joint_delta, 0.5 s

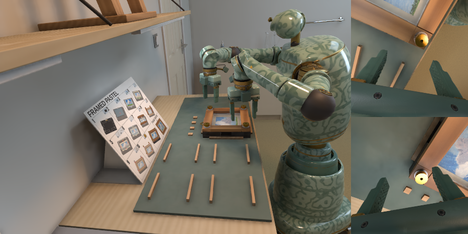R joints 112 -8 -81 66 -130 123 169, 528 97 102, 1 2 -100, -67 74 0, 74. L joints 110 82 -72 129 157 -136 -157, 382 354 115, -1 -1 -100, -98 -21 2, 73. Torso joints 192. Base. Camera 433 1290 531, 21 -89 -40, -98 -19 -10

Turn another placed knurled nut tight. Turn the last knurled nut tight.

R526642501660536524419505 L701505341364582384761507 B500500500
